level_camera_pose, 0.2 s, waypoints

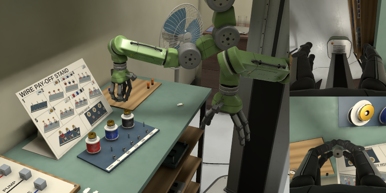R -124 642 1273, 0 100 0, -59 0 -81, 0, tips 18 -9 146, 18 4 146, -18 21 147, -18 -20 147. L 255 577 871, 0 100 0, -74 0 67, 126, tips 18 74 147, 18 -74 147, -18 -74 147, -18 74 147. Base. Camera 748, -1 45 89, 100 3 0
R469661568500600500441500419000t500500500i500500500m500500500r500500500 L564644468500600500426500567126t500500500i500500500m500500500r500500500 B500500500

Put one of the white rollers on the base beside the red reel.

R468659555500600500442500419000t500503499i500496498m500494498r500506498
